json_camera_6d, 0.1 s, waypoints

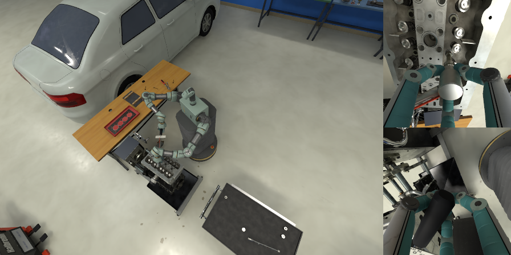R -337 39 1853, -10 62 78, 99 7 7, 10, tips 0 -19 149, 9 5 147, -9 5 147. L -324 356 1606, -4 60 80, 1 80 -60, 15, tips 0 21 146, 11 -6 145, -13 -5 145. Base. Camera 2515, -9 -49 -87
{"right": {"position": [-0.337, 0.039, 1.853], "rotation": [0.006, -0.785, 0.620, 0.995, 0.067, 0.075], "gripper": 0.010, "thumb": [0.000, -0.019, 0.149], "index": [0.009, 0.005, 0.147], "middle": [-0.009, 0.005, 0.147]}, "left": {"position": [-0.324, 0.356, 1.606], "rotation": [0.999, 0.012, 0.039, 0.014, 0.797, -0.604], "gripper": 0.015, "thumb": [0.000, 0.021, 0.146], "index": [0.011, -0.006, 0.145], "middle": [-0.013, -0.005, 0.145]}, "base": [0.000, 0.000, 0.000]}

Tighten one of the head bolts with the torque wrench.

{"right": {"position": [-0.317, 0.034, 1.855], "rotation": [0.006, -0.789, 0.614, 0.995, 0.066, 0.074], "gripper": 0.007, "thumb": [0.000, 0.014, 0.132], "index": [0.009, 0.005, 0.146], "middle": [-0.009, 0.005, 0.147]}, "left": {"position": [-0.325, 0.354, 1.606], "rotation": [0.999, 0.022, 0.039, 0.006, 0.797, -0.603], "gripper": 0.026, "thumb": [0.000, -0.014, 0.122], "index": [-0.017, 0.020, 0.116], "middle": [0.015, 0.017, 0.121]}, "base": [0.000, 0.000, 0.000]}
